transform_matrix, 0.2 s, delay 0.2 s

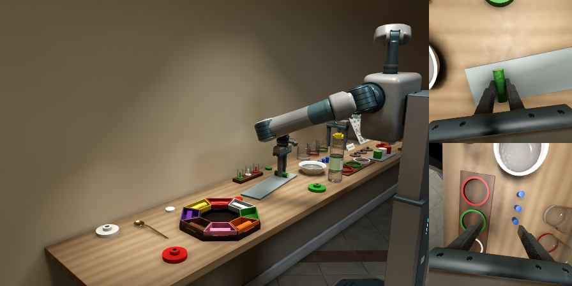R 464 -340 122, 0 0 -100, 100 0 0, 95. L 559 98 29, -1 0 -100, -9 100 0, 27. Base. Camera -639 1829 764, 68 -68 -26, -71 -71 -1
right matrix: 0.003 1.000 -0.005 0.464 1.000 -0.003 0.000 -0.340 0.000 -0.005 -1.000 0.122; gripper: 0.095
left matrix: -0.996 -0.093 -0.005 0.559 -0.093 0.996 -0.001 0.098 0.005 0.000 -1.000 0.029; gripper: 0.027
base: 0.000 0.000 0.000

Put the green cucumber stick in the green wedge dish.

right matrix: 0.003 1.000 -0.005 0.464 1.000 -0.003 -0.002 -0.340 -0.002 -0.005 -1.000 0.122
left matrix: -0.996 -0.093 -0.005 0.559 -0.093 0.996 -0.004 0.099 0.006 -0.004 -1.000 0.048; gripper: 0.022
